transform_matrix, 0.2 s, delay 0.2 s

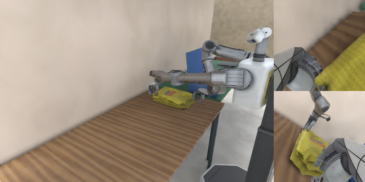R 441 13 102, 37 -4 -93, 92 -8 37, 22, tips 15 32 134, 25 69 135, 7 70 135, -12 70 132. L 851 107 63, -12 -1 -99, -99 -9 12, 26, tips 15 -30 134, 25 -72 136, 6 -71 135, -12 -75 133. Base. Camera -309 1283 741, 72 -59 -36, -64 -77 -2
right matrix: 0.090 0.925 0.370 0.441 0.996 -0.082 -0.037 0.013 -0.004 0.372 -0.928 0.102; gripper: 0.022; thumb: 0.015 0.032 0.134; index: 0.025 0.069 0.135; middle: 0.007 0.070 0.135; ring: -0.012 0.070 0.132
left matrix: 0.089 -0.989 -0.121 0.851 -0.996 -0.088 -0.010 0.107 -0.001 0.121 -0.993 0.063; gripper: 0.026; thumb: 0.015 -0.030 0.134; index: 0.025 -0.072 0.136; middle: 0.006 -0.071 0.135; ring: -0.012 -0.075 0.133
base: 0.000 0.000 0.000

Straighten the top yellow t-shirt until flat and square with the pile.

left matrix: 0.089 -0.989 -0.119 0.857 -0.996 -0.089 -0.010 0.106 -0.001 0.119 -0.993 0.063; gripper: 0.045; thumb: 0.014 -0.020 0.134; index: 0.024 -0.080 0.135; middle: 0.006 -0.080 0.135; ring: -0.012 -0.080 0.131
